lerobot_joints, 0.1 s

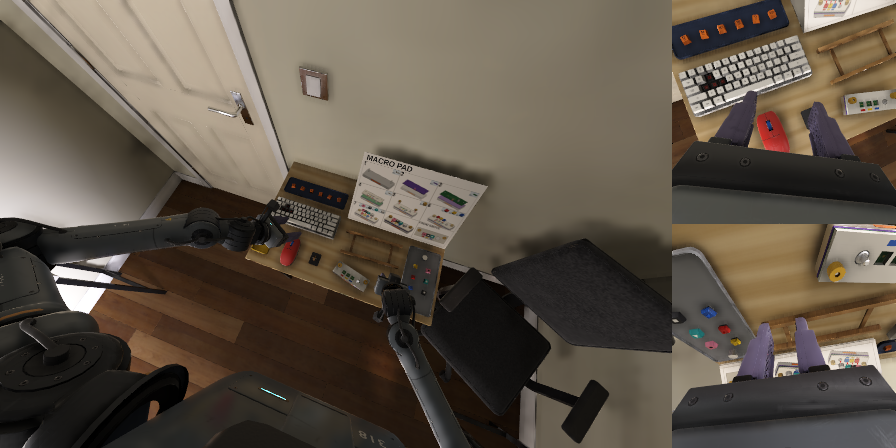R joints -11 20 -39 109 18 -66 25, 375 -117 83, 43 4 -90, -3 100 4, 28. L joints 31 74 -71 125 -21 -32 -103, 405 250 201, 51 -29 -81, -50 -87 0, 60. Torso joints 635. Base. Camera 213 19 902, 34 12 -93, 34 -94 0
{"right_j1.pos": -10.9, "right_j2.pos": 19.9, "right_j3.pos": -39.0, "right_j4.pos": 108.8, "right_j5.pos": 18.5, "right_j6.pos": -65.9, "right_j7.pos": 24.7, "right_grip.pos": 29, "left_j1.pos": 31.2, "left_j2.pos": 74.3, "left_j3.pos": -71.5, "left_j4.pos": 124.9, "left_j5.pos": -20.7, "left_j6.pos": -31.8, "left_j7.pos": -103.5, "left_grip.pos": 64, "t1.pos": 634.7, "forward.pos": 0.0, "left.pos": 0.0, "turn_left.pos": 0.0}

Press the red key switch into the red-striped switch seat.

{"right_j1.pos": -5.9, "right_j2.pos": 29.2, "right_j3.pos": -46.5, "right_j4.pos": 109.2, "right_j5.pos": 15.2, "right_j6.pos": -61.9, "right_j7.pos": 14.3, "right_grip.pos": 29, "left_j1.pos": 31.2, "left_j2.pos": 74.3, "left_j3.pos": -71.5, "left_j4.pos": 124.9, "left_j5.pos": -20.7, "left_j6.pos": -31.9, "left_j7.pos": -103.5, "left_grip.pos": 64, "t1.pos": 634.8, "forward.pos": 0.0, "left.pos": 0.0, "turn_left.pos": 0.0}
